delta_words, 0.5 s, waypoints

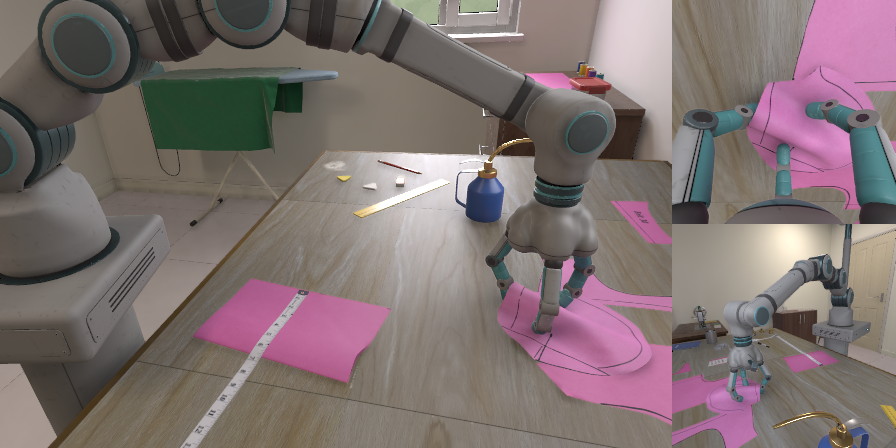R 289 442 557, 0 100 0, 70 0 -71, 69, tips 0 -43 179, 38 21 179, -40 22 178. Camera 1220, -2 45 89, 100 5 0

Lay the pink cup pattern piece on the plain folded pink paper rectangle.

R right 16 up 18 near 18 tipnear 18 tipright 17 open 1t500499500i500501500m501501500
